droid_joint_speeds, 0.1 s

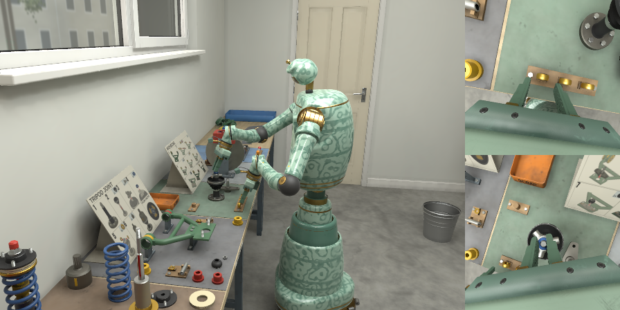R joints 59 2 -61 83 65 -104 -113, 538 60 168, 37 20 -91, 48 -88 0, 17. L joints 24 42 -55 126 51 -103 -87, 375 179 59, 37 -2 -93, -4 -100 1, 47. Torso joints 333. Base. Camera 179 1991 838, 13 -95 -29, -99 -14 0

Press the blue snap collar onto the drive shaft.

[-0.03, 0.01, -0.02, -0.04, -0.06, 0.09, -0.05, 0.85, 0.00, 0.00, 0.00, -0.01, 0.00, 0.00, -0.01, 0.57, 0.000, 0.000, 0.000, 0.00]
